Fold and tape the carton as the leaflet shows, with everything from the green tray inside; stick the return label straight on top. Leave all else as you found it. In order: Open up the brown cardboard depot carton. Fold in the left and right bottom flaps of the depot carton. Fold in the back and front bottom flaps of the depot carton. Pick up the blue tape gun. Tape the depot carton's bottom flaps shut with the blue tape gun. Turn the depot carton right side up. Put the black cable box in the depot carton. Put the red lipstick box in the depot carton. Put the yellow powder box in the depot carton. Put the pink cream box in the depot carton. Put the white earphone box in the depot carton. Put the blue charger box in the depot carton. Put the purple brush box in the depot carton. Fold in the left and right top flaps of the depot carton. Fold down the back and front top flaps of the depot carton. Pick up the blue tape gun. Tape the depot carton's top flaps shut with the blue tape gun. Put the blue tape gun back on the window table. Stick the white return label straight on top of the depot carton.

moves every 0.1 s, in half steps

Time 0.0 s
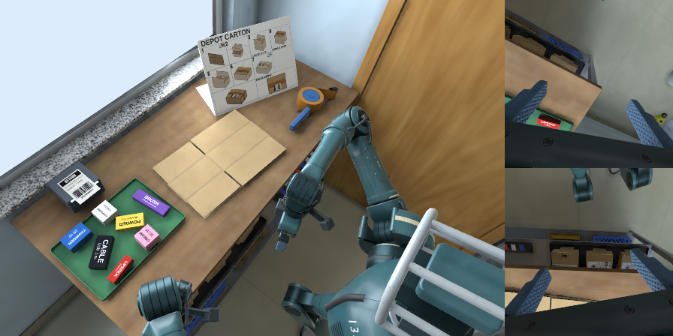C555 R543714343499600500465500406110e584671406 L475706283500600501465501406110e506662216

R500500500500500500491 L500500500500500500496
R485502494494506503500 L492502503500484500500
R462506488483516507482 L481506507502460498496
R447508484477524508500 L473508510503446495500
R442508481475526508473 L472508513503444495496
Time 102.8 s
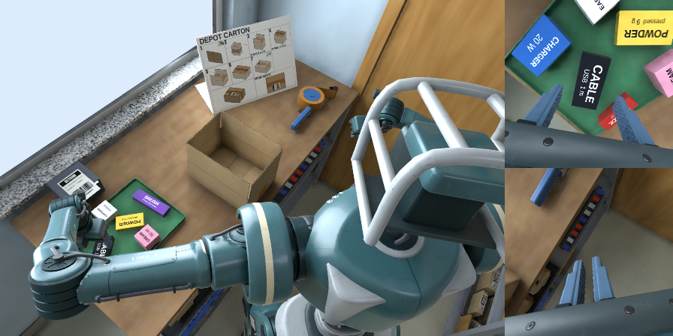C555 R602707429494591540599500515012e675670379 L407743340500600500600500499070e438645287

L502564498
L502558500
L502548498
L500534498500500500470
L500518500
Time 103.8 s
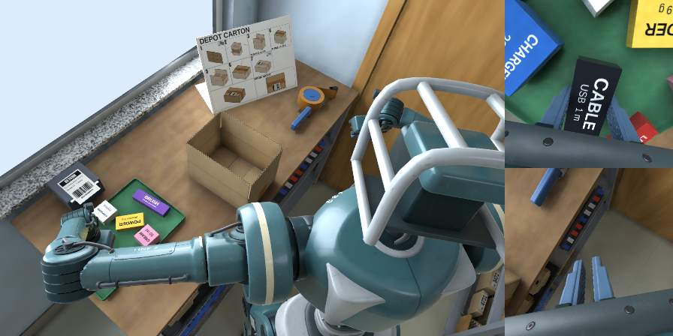C555 R602708429494591540599500515012e675670379 L408759340500600500600500499047e436652294

L500454500500500500492
L503412504500504500500
L517404518500516500500e508468458
L536416537500530500500
L556430558500546500500
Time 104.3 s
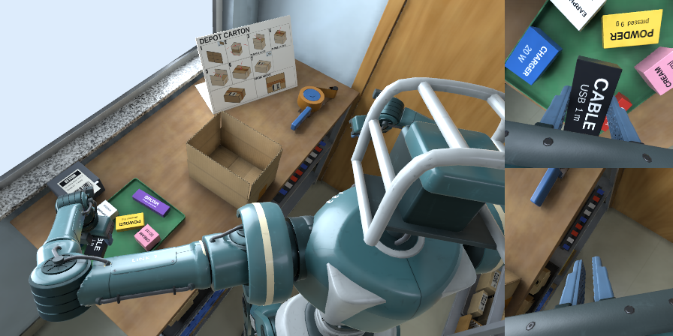C555 R602707429494591540599500515012e675670379 L412739344500600501599500487047e438645286

L568440572498560500500
L573444580500564500500
L575444579500564498500
L577444579500564500500
L577444579500564500500
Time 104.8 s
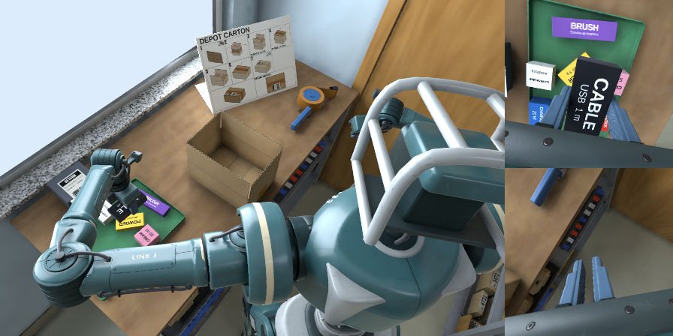C555 R602708429494591540599500515012e675670379 L432723365500600500574500433047e436649293

L575444579500564500500
L575444579500564500500
L575450579500562498500
L577458581500560498500
L580472583500556500500
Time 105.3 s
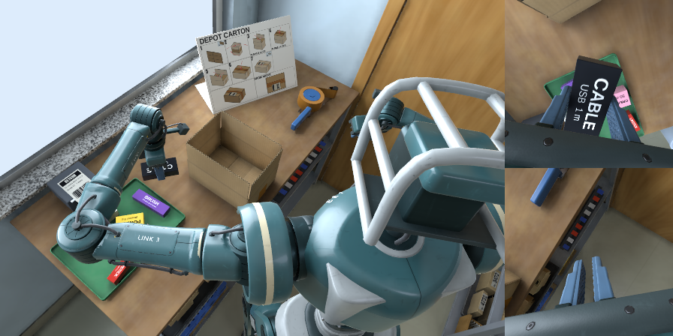C555 R602707429494591540599500515012e675670379 L453709388500600500522500402047e437658315

L582484584500552500500e526518601
L582494586502550500500
L582498586502550500500
L585500588500548500500
L585500588502548500500
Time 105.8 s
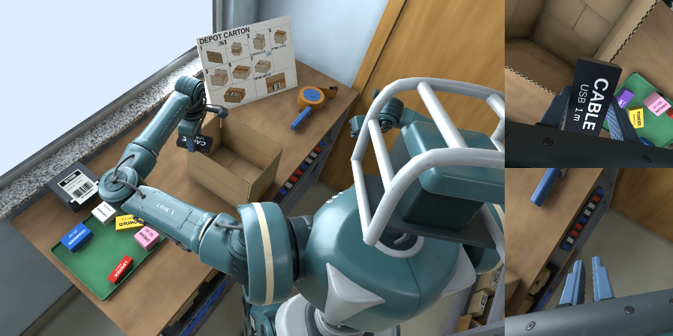C555 R602707429494591540599500515012e675670379 L476706412500600499473499404047e448662344

L584500586502548500500
L577500579502544500500
L546500549502528500500
L515500516
L498500500
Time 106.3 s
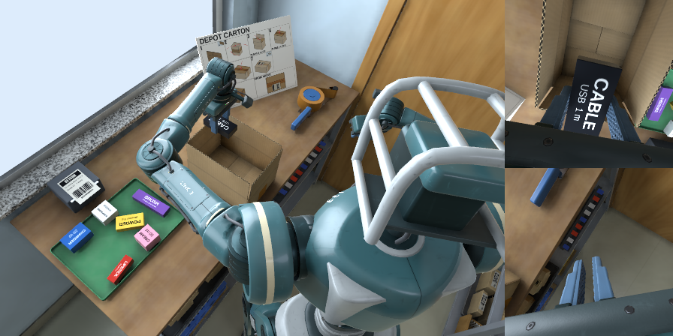C555 R602708429494591540599500515012e675670379 L492706428500600500444500417047e462662360

hold
L500504502500500500500
L505526507500502500500
L510550513500504500500
L510572511
